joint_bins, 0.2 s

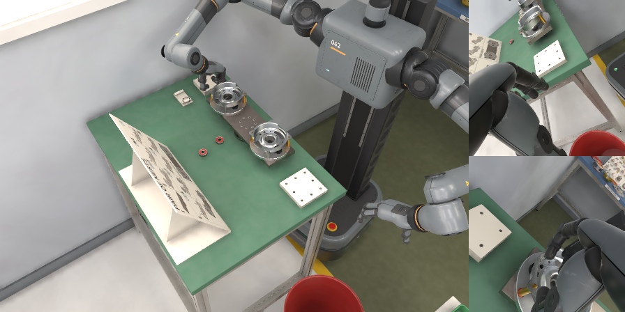R joints 58 95 -70 96 -70 111 16, 379 -397 122, 0 1 -100, -100 3 0, 22, tips 17 20 108, 26 73 109, 6 44 75, -13 40 66. L joints 7 79 7 106 118 -93 -67, 449 380 141, 0 0 -100, 0 100 0, 96, tips 17 13 122, 29 -106 123, 6 -107 125, -18 -107 121. Torso joints 639. Base. Camera 1098 492 1124, -42 -46 -78, -72 70 -3

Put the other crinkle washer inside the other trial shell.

129 119 126 112 84 130 60 58 128 128 128 128 128 128 128 128 128 128 128 128 127 128 129 128 128 128 128 255 128 128 128 128 128 128 128 128 128 128 128 128 128 128 128 128
